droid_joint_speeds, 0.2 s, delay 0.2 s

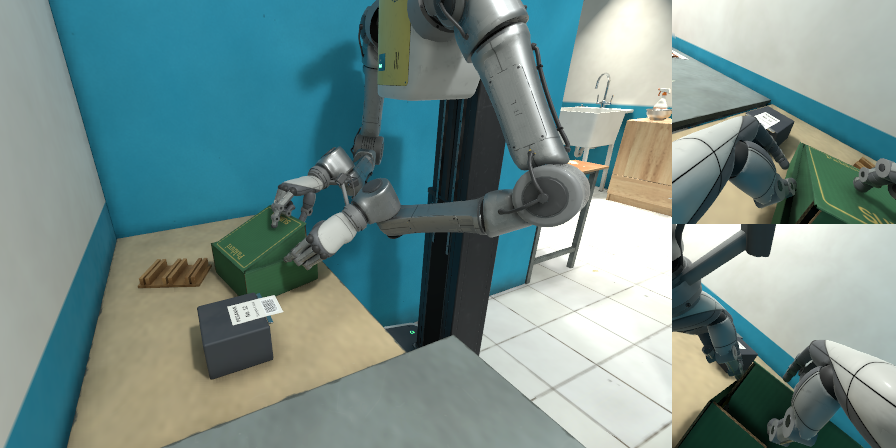R joints 0 15 -64 104 -46 -37 58, 413 99 130, 43 30 -85, 70 49 53, 37, tips 13 15 133, 16 89 135, 7 48 80, -11 43 72. L joints -16 33 -52 110 -58 -61 158, 411 196 100, 69 -40 -61, -50 -87 0, 6, tips 16 -35 134, 17 -67 135, 7 -47 81, -11 -43 71. Torso joints 892. Base. Camera 454 915 467, -18 -91 -38, -98 21 -2

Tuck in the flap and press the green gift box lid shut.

[-0.07, 0.03, 0.01, 0.01, -0.08, 0.05, 0.03, 0.64, 0.001, -0.009, -0.004, 0.000, 0.000, 0.000, -0.001, 0.003, 0.005, 0.000, 0.000, 0.000, 0.00, 0.00, 0.00, 0.00, 0.00, 0.00, 0.00, 0.86, 0.000, 0.000, 0.000, 0.000, 0.000, 0.000, 0.000, 0.000, 0.000, 0.000, 0.000, 0.000, -0.001, 0.000, 0.000, 0.00]
